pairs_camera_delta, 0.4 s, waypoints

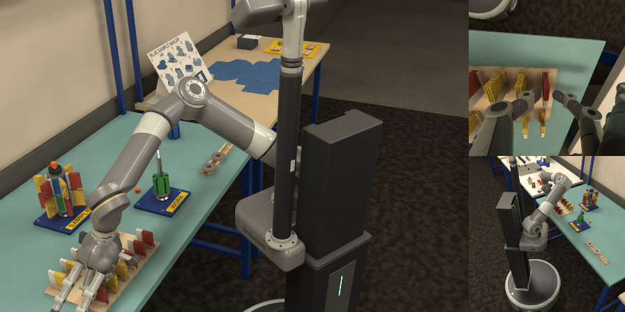R -361 342 1225, -23 85 48, -35 38 -85, 20, tips 0 -23 176, 30 124 157, 0 21 178, -30 125 157. Base. Camera 986, -1 -86 -51

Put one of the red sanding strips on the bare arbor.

position x=+0 y=+0 z=+0 grip=-10 thumb thumb_x=+0 thumb_y=+5 thumb_z=+0 index index_x=+0 index_y=+0 index_z=+1 middle middle_x=+0 middle_y=-5 middle_z=+0 ring ring_x=+0 ring_y=+0 ring_z=+0
